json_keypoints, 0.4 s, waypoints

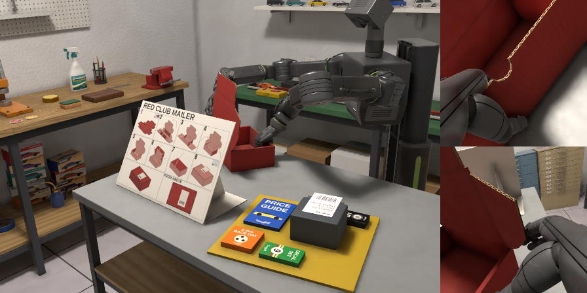R 619 -85 137, -38 68 -63, 88 47 -2, 81, tips 13 -10 103, 17 91 103, 3 90 105, -10 90 102, -23 85 87. L 465 89 15, -3 0 -100, -100 -3 3, 0, tips 15 -34 103, 17 -45 105, 3 -42 104, -10 -40 101, -23 -41 92. Base. Camera 614 1641 645, 1 -93 -36, -100 0 -4
{"right": {"points": [664.8, -165.8, 212.2, 574.7, -108.3, 137.9, 663.3, -60.7, 135.4], "thumb": [12.7, -10.2, 103.4], "index": [17.4, 91.1, 103.2], "middle": [3.1, 90.4, 104.8], "ring": [-10.1, 90.0, 102.5], "little": [-23.0, 85.1, 87.2]}, "left": {"points": [468.3, 89.0, 134.9, 455.0, 88.6, 15.2, 475.0, 89.3, 14.6], "thumb": [15.0, -34.4, 103.0], "index": [16.7, -45.1, 104.7], "middle": [3.1, -42.1, 103.9], "ring": [-9.6, -39.9, 101.2], "little": [-22.9, -41.1, 91.6]}, "base": [0.0, 0.0, 0.000]}

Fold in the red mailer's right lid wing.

{"right": {"points": [602.3, -118.0, 237.0, 528.0, -77.7, 138.1, 620.4, -37.8, 136.1], "thumb": [12.7, -10.3, 102.7], "index": [17.9, 87.9, 104.6], "middle": [3.2, 89.7, 105.0], "little": [-23.3, 87.2, 86.1]}, "left": {"points": [468.7, 89.4, 126.8, 454.6, 89.2, 7.2, 474.6, 89.9, 6.5], "thumb": [15.5, -52.5, 94.6], "index": [16.6, -34.8, 100.6], "middle": [3.6, -37.6, 102.1], "ring": [-10.1, -39.9, 100.6], "little": [-22.9, -41.5, 91.6]}}
